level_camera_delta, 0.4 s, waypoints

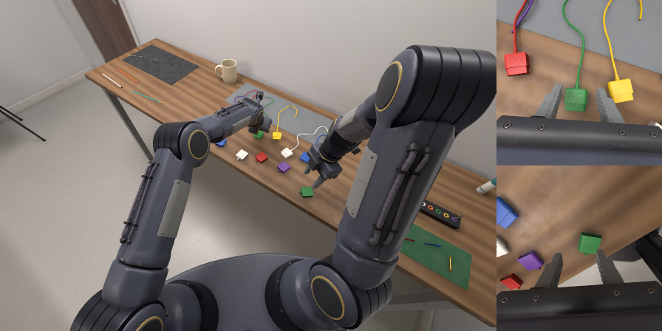R 217 638 389, -18 98 -4, 33 2 -94, 50. L 50 665 654, 20 85 49, 93 0 -37, 51. Camera 709, 0 82 57, 100 0 0

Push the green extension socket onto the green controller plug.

R496528479497531503500 L500500500
